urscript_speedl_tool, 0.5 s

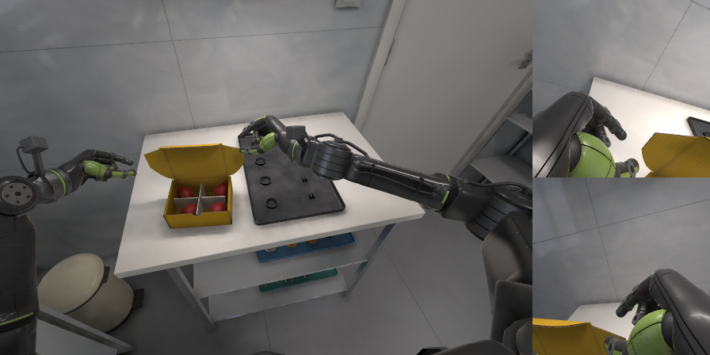R -53 359 465, -85 50 15, -4 -35 94, 14, tips 15 26 124, 15 68 126, 7 44 73, -10 40 66, -22 39 59. L -341 410 429, 72 55 41, 50 -1 -86, 14, tips 15 -26 125, 15 -67 125, 6 -44 75, -10 -40 66, -21 -39 60. Base. Head -13 46. Camera 1371, 0 72 69, 100 0 0

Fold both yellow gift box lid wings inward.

speedl(in_tool([-0.090, 0.009, 0.002, 0.04, -0.08, 0.66]), a=5) # right
rq_move(217) # right
set_thumb([0.000, 0.000, 0.000]) # right
set_index([0.000, 0.000, 0.000]) # right
set_middle([0.000, 0.000, 0.000]) # right
set_ring([0.000, 0.000, 0.000]) # right
set_little([0.000, 0.000, 0.000]) # right
speedl(in_tool([0.000, 0.000, 0.000, 0.00, 0.00, 0.00]), a=5) # left
rq_move(218) # left
set_thumb([0.000, 0.000, 0.000]) # left
set_index([0.000, 0.000, 0.000]) # left
set_middle([0.000, 0.000, 0.000]) # left
set_ring([0.000, 0.000, 0.000]) # left
set_little([0.000, 0.000, 0.000]) # left
set_base([0.000, 0.000, 0.000])
set_head([0.00, 0.00])
